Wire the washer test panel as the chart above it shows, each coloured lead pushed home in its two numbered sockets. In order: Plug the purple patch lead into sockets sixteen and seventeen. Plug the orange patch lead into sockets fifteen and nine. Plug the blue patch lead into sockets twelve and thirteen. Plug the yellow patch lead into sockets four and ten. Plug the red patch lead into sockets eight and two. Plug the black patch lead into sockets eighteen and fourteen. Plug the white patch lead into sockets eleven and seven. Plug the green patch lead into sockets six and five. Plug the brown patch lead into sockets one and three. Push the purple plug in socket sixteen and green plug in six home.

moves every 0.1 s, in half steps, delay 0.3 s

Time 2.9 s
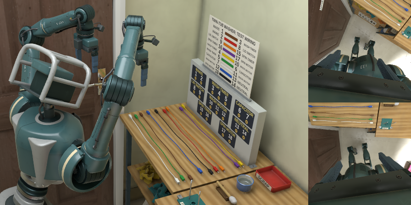C530 R489670590501600499564499423110e480646522 L441672617501600500564500423110e380653644

hold
R500496500 L500496500
R500484500e500484500 L500484500e500484500
R500468500e500466500 L500468500e500466500
R500454500e499456502 L500454500e500456500
R500446500e499458504 L500448500e502454497
R500450500e499458504 L500450500e501454496
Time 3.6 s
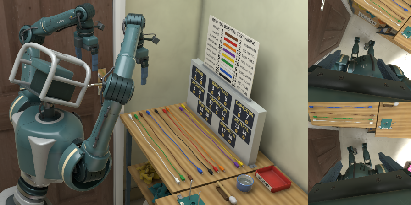C530 R489668590501600500564499423110e480645522 L441669617500600500564500423110e381652644

R500460500e500458500 L500458500e500458500
R500462500e501458498 L500460500e501460503
R500458500e500458500 L500458500e502458501
R500458500e500458500 L500458500e500458500
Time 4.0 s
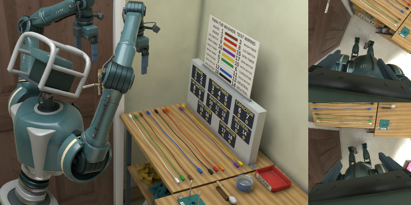C530 R489657590501600499564499423110e480636523 L441658617500600500564500423110e381642643

R500462500e501458498 L500464500e499460502
R500474500e502460494 L500474500e497464505
R500488500
hold
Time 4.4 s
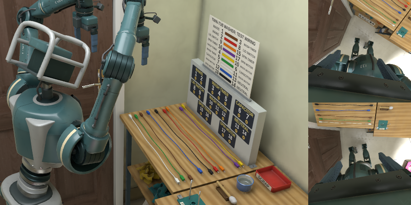C530 R489648590501600499564499423110e480626523 L441649617500600500564500423110e381633643

hold
hold
hold
L511504505496496499460
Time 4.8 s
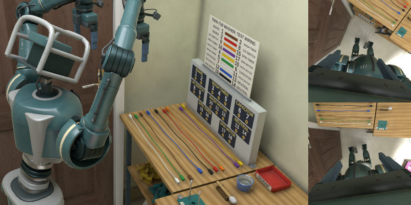C530 R489646590501600499564499423110e481621522 L441647617500600500564500423110e380628644

L527512514491492499460
L551526525485486497460
L569536533479480495460e529516525
L581542537475474495460e535518527
L583546535475472495460e537522528
